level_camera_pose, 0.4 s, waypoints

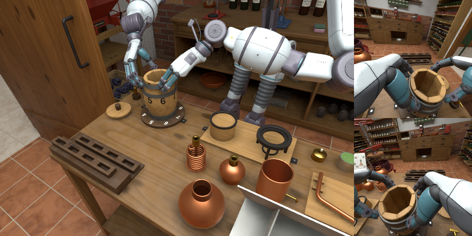R -153 468 849, 52 79 -32, -59 6 -81, 87, tips 13 3 152, 29 114 154, 6 108 154. L -62 457 791, -52 79 33, 49 -4 87, 87, tips 14 -3 152, 30 -113 154, 6 -108 154. Base. Camera 654, -4 64 77, 100 6 0
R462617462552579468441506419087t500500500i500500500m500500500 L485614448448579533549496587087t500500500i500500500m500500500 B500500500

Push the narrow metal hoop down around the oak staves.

R463620462553579469441507419072t509509501i501491501m500499500 L483619449449579534548493587074t508491502i501506500m500501500
